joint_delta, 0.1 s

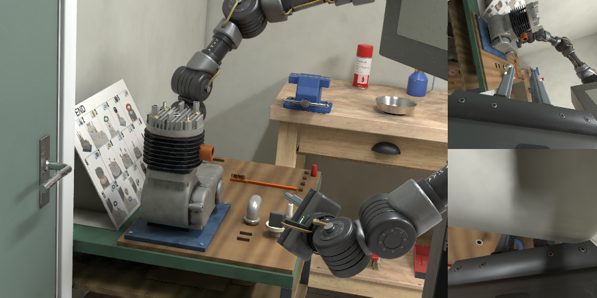R joints 70 32 -126 61 -41 5 46, 533 -390 830, 1 0 -100, 99 -16 1, 28. L joints 55 45 -98 64 5 67 -68, 536 224 1031, 1 -100 -9, -53 -8 84, 30. Torso joints 932. Base. Camera 1110 1360 1542, -35 -89 -31, -94 34 8

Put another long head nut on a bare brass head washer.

R500496499495495502501472 B500500500
